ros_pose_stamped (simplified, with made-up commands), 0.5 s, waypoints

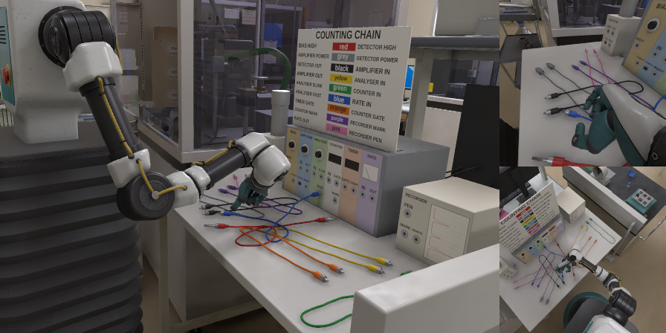R 400 -178 837, -34 40 -85, 77 64 0, 15, tips 17 26 106, 17 68 108, 7 44 74, -10 40 66, -21 39 60. Base. Camera -262 -1063 1266, 60 75 -27, 79 -62 3
pose: {position: {x: 0.4002, y: -0.1775, z: 0.8370}, orientation: {x: -0.408, y: -0.871, z: -0.116, w: 0.247}}
gripper: {position: 0.0153}
thumb: {thumb_x: 0.0171, thumb_y: 0.0257, thumb_z: 0.1063}
index: {index_x: 0.0174, index_y: 0.0685, index_z: 0.1075}
middle: {middle_x: 0.0065, middle_y: 0.0435, middle_z: 0.0739}
ring: {ring_x: -0.0098, ring_y: 0.0401, ring_z: 0.0664}
little: {little_x: -0.0213, little_y: 0.0388, little_z: 0.0597}
base: {forward: 0.0000, left: 0.0000, turn_left: 0.000}

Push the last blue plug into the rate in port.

pose: {position: {x: 0.4021, y: -0.1756, z: 0.8359}, orientation: {x: -0.394, y: -0.877, z: -0.114, w: 0.250}}
gripper: {position: 0.0154}
index: {index_x: 0.0172, index_y: 0.0692, index_z: 0.1080}
middle: {middle_x: 0.0065, middle_y: 0.0435, middle_z: 0.0740}
ring: {ring_x: -0.0098, ring_y: 0.0402, ring_z: 0.0666}
little: {little_x: -0.0217, little_y: 0.0387, little_z: 0.0599}
base: {forward: 0.0000, left: 0.0001, turn_left: 0.001}
